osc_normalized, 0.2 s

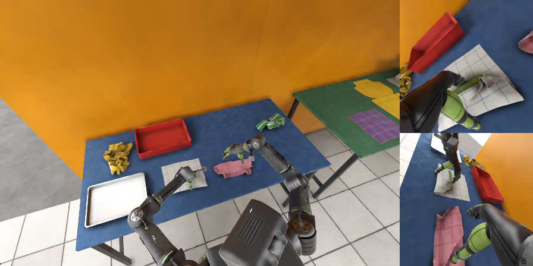R 545 -195 920, 0 1 -100, 56 83 1, 96, tips 15 -12 123, 21 106 124, 3 106 125, -13 107 121, -28 105 102. L 542 102 832, -17 0 -99, -98 -3 17, 96, tips 15 12 123, 20 -98 126, 4 -107 125, -13 -107 121, -28 -103 103. Base. Camera -25 188 1909, 64 -19 -74, -30 -95 -2

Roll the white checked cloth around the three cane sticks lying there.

[0.000, 0.000, 0.000, 0.000, 0.000, 0.000, -1.00, 0.000, 0.000, 0.000, 0.000, 0.000, 0.000, 0.000, 0.000, 0.000, 0.000, 0.000, 0.000, 0.000, 0.000, 0.000, 0.000, 0.000, 0.000, 0.000, 0.000, 0.000, -1.00, 0.000, 0.000, 0.000, 0.000, 0.000, 0.000, 0.000, 0.000, 0.000, 0.000, 0.000, 0.000, 0.000, 0.000, 0.000, 0.000, 0.000, 0.000]
